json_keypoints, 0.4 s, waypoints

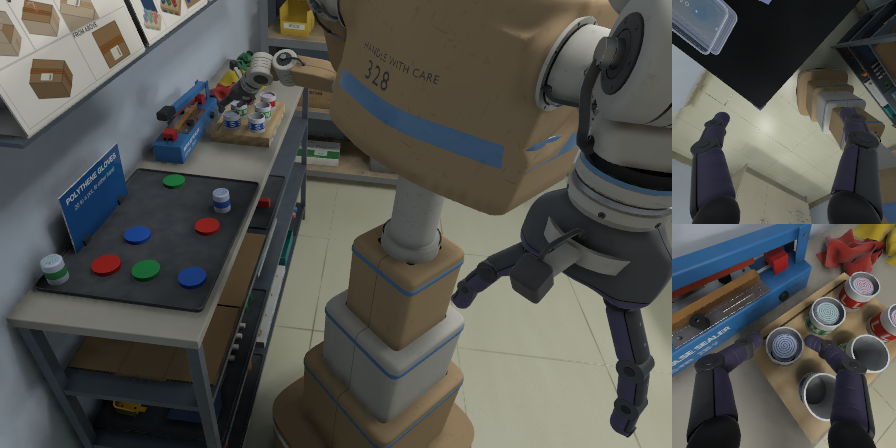R 8 -763 104, 7 -70 -71, -100 -10 0, 49, tips 0 -33 146, 0 32 146. L 348 397 418, 0 0 -100, 0 -100 0, 126, tips 0 75 146, 0 -74 147. Base. Camera 638 462 722, -53 -58 -62, -77 63 6
{"right": {"points": [-0.5, -679.0, 189.3, 42.1, -760.0, 104.3, -26.6, -766.6, 104.2], "thumb": [0.0, -33.3, 146.1], "index": [0.0, 32.3, 146.5]}, "left": {"points": [348.7, 397.3, 538.5, 348.4, 324.2, 418.5, 348.4, 470.3, 418.4], "thumb": [0.0, 74.5, 146.0], "index": [0.0, -74.0, 146.6]}, "base": [0.0, 0.0, 0.000]}

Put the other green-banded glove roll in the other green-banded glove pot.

{"right": {"points": [-3.9, -667.1, 189.2, 37.3, -748.5, 104.0, -31.2, -754.1, 104.0], "thumb": [0.0, -34.2, 146.1], "index": [0.0, 32.1, 146.5]}, "left": {"points": [348.7, 396.8, 538.6, 348.5, 323.7, 418.7, 348.6, 469.8, 418.6]}, "base": [0.1, 0.1, 0.000]}
